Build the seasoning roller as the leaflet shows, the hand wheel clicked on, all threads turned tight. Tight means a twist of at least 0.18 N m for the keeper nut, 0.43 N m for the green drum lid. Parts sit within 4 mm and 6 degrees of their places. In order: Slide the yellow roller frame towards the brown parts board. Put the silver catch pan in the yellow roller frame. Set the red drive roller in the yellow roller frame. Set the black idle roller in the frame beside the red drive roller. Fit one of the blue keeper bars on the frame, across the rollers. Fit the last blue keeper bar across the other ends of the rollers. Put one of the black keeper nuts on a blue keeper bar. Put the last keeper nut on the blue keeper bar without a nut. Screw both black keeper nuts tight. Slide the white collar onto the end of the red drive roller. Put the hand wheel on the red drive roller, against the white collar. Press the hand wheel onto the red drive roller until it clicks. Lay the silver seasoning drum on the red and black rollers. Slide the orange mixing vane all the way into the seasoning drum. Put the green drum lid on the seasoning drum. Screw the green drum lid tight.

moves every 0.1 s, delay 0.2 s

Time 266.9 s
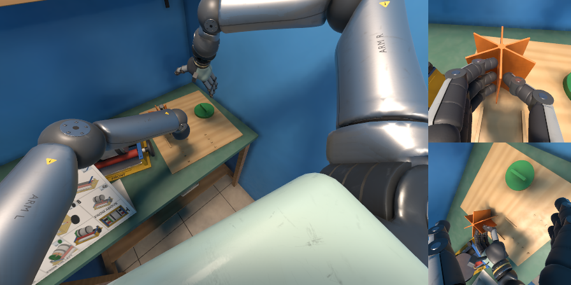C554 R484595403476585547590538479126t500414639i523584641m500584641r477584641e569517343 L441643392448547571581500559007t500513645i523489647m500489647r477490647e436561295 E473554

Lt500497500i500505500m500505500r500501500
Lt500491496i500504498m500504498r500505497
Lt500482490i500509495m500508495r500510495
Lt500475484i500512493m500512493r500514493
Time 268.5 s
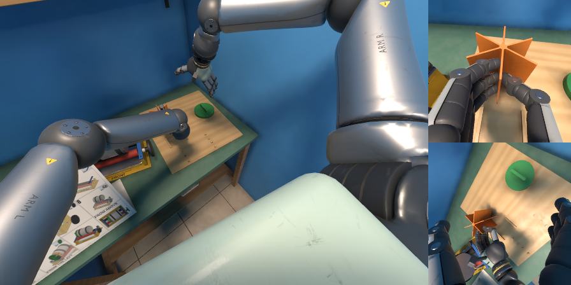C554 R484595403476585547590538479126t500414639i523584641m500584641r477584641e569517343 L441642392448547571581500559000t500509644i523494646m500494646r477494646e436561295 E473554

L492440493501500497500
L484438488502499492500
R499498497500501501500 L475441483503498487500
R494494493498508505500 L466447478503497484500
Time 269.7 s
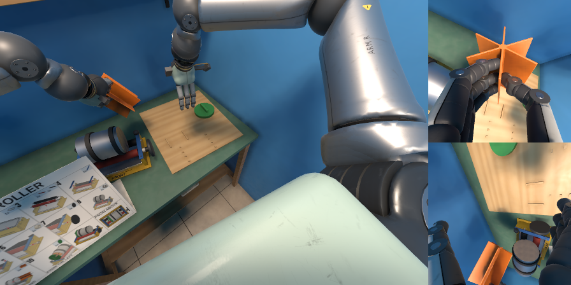C554 R468591388472585545525552418126t500412638i523586639m500586639r477586639e562519345 L403585368472564572561454565000t500509644i523494646m500494646r477494646e381533259 E473554

R464501468484541523500 L447485465499494480500
R464502467484541523500e464499496 L446489464498493479500
R464504467484540522500e463496493 L447494464497493479500
R464504468484540522500e462495491 L447499465497493480500
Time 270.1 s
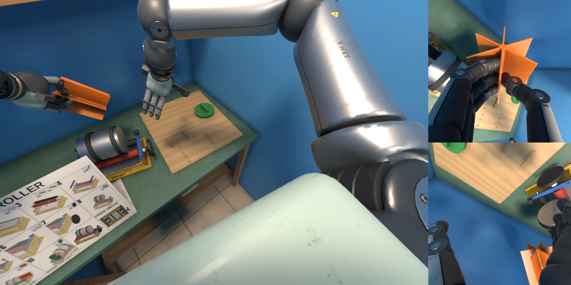C554 R452592374469585543457528414126t500412638i523586639m500586639r477586639e548522346 L380578353486571569537439570000t500509644i523494646m500494646r477494646e369535235 E473554

R463505469484541522500e461503492 L448504465496492479500
R462506469483541523500e461508491 L449513465495492478500e496502482
R462509470482541522500e461506489 L451521467494491478500e500502491
R464510472482540521500e462510488 L458530470493491480500
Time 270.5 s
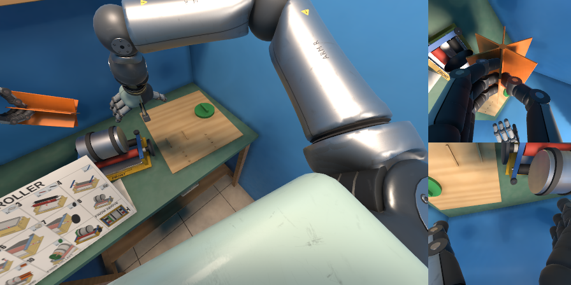C554 R435594360467585541412488454126t500412638i523586639m500586639r477586639e532520343 L357579338502576565508435576000t500509644i523494646m500494646r477494646e365539220 E473554

R464511472482540522500e462511486 L465540473492491480500
R464513475482540521500e465513485 L476550481492492482500
R464515478482540521500e465520485 L487556487493493485500
R466519482482540520500 L498559493494494489500
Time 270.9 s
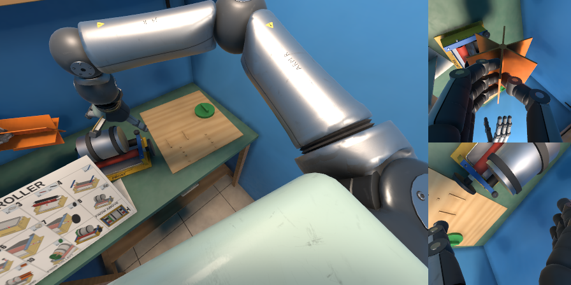C554 R418599347464585539413455518126t500412638i523586639m500586639r477586639e516524338 L339595325519580558478446581000t500509644i523494646m500494646r477494646e365541218 E473554

R468522487482537519500 L505557498495495492500
R475524494486529515500 L510548501498498495500
R483521500492518510500 L510534502
R493512501497508505500 L508516501
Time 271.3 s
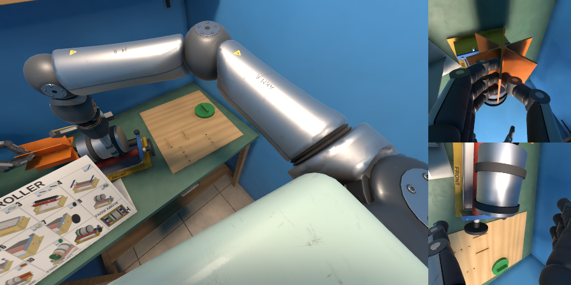C554 R403608341462585537454448572126t500412638i523586639m500586639r477586639e503534331 L339621323528580553464458583000t500509644i523494646m500494646r477494647e366550225 E473554

L505503500500499501500
hold
L502498499500500500500
R501499500
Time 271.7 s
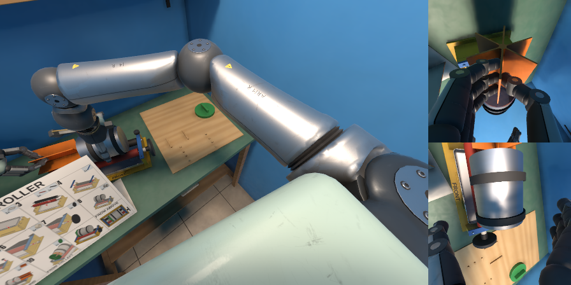C554 R400613341461584537466449579126t500412638i523586639m500586639r477586639e499541329 L340628323528580553463458583000t500509644i523494646m500494646r477494646e366555224 E473554

hold
hold
hold
R503498499 L504497499
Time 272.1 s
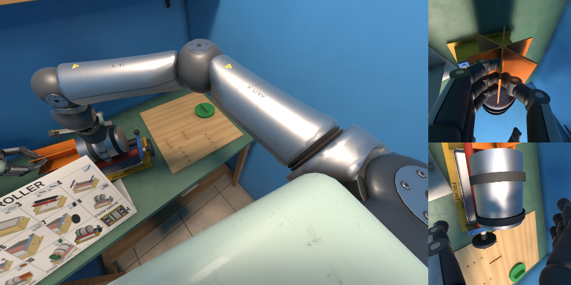C554 R399613341461584537465449579126t500412638i523586639m500586639r477586639e499541329 L340628323528580553464458583000t500509644i523494646m500494646r477494647e366555225 E473554

R504498500 L505497500
hold
hold
hold
